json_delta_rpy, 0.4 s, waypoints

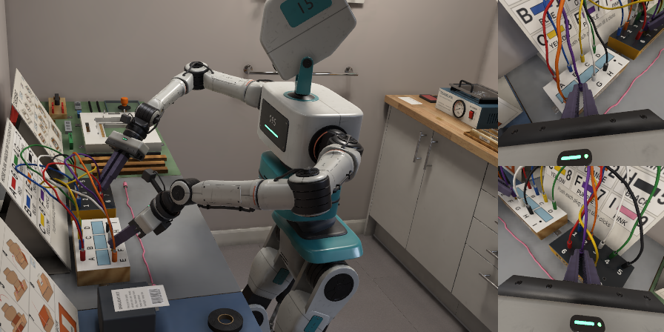R 602 -170 77, 57 41 -71, 59 -81 0, 10. L 604 160 77, 56 -43 -71, -61 -79 0, 10. Base. Camera 768 1420 840, -34 -86 -39, -94 33 10

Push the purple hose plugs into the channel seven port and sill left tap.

{"right": {"position": {"x": -1.5, "y": -1.8, "z": -19.7}, "rotation": {"roll": -0.9, "pitch": 1.9, "yaw": 0.0}, "grip": 0.00}, "left": {"position": {"x": -1.9, "y": 1.6, "z": -19.4}, "rotation": {"roll": 1.1, "pitch": 1.7, "yaw": 0.0}, "grip": 0.00}, "base": {"forward": -0.2, "left": 0.0, "turn_left": 0.0}}
